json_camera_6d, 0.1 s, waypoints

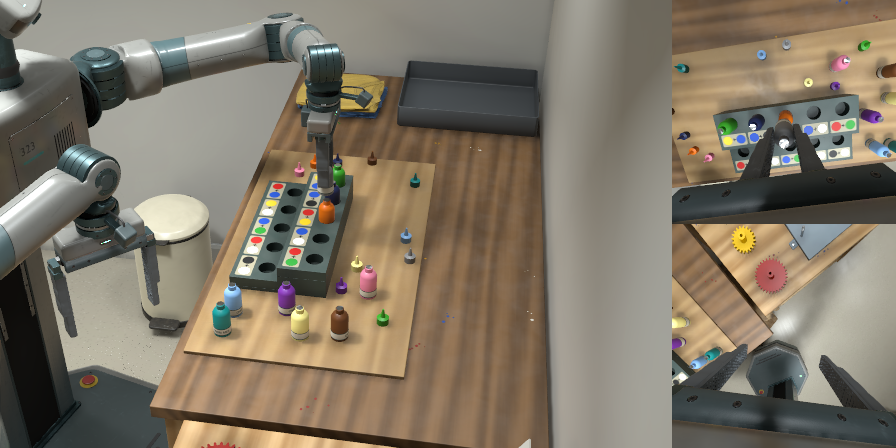R -356 139 1474, 0 82 57, -83 32 -46, 128. L -22 -100 1933, 1 82 58, -16 57 -80, 33. Base. Camera 1211, 0 -82 -57
{"right": {"position": [-0.356, 0.139, 1.474], "rotation": [0.561, 0.477, -0.677, -0.828, 0.319, -0.462], "gripper": 0.128}, "left": {"position": [-0.022, -0.100, 1.933], "rotation": [0.987, 0.087, -0.134, -0.160, 0.572, -0.805], "gripper": 0.033}, "base": [0.000, 0.000, 0.000]}

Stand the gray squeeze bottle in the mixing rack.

{"right": {"position": [-0.356, 0.140, 1.474], "rotation": [0.561, 0.477, -0.676, -0.828, 0.319, -0.461], "gripper": 0.128}, "left": {"position": [-0.087, -0.042, 1.885], "rotation": [0.986, 0.097, -0.138, -0.168, 0.568, -0.806], "gripper": 0.031}, "base": [0.000, 0.000, 0.000]}
